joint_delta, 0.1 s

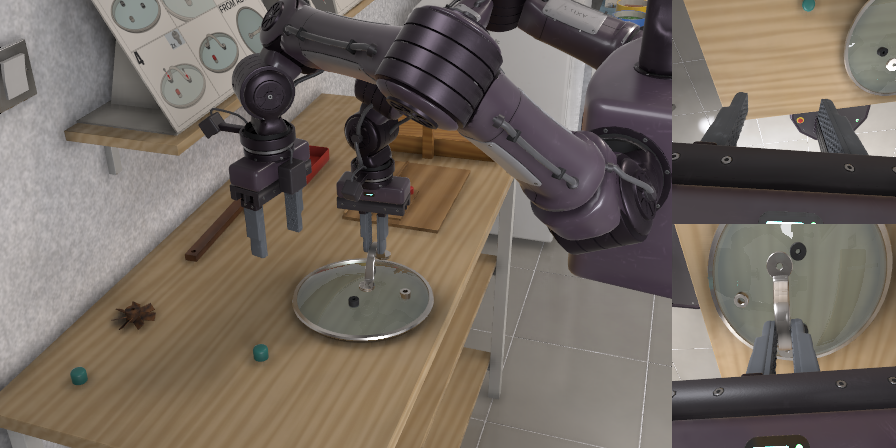R joints 111 4 -111 89 -71 21 73, 463 31 114, 0 0 -100, 98 19 0, 13. L joints 154 40 -145 102 -76 42 129, 469 299 273, 0 0 -100, -9 -100 0, 66. Torso joints 673. Base. Camera -89 1085 830, 44 -75 -49, -87 -49 -4

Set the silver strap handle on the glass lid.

R488472487449505507476487 B500500500
